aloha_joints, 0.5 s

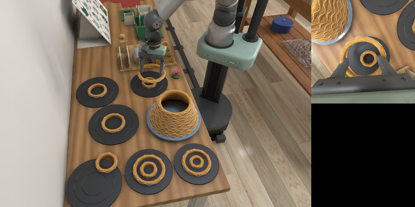R joints -4 26 -30 107 27 45 125, 534 -158 926, 17 4 -98, 25 -97 0, 77. Torso joints 460. Camera 1236 255 1621, -58 -33 -75, -49 87 0
[-0.069, 0.449, -0.528, 1.859, 0.465, 0.794, 2.180, 0.70, 0.460]

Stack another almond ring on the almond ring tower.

[-0.221, 0.484, -0.508, 1.642, 0.400, 0.954, 2.355, 0.73, 0.460]
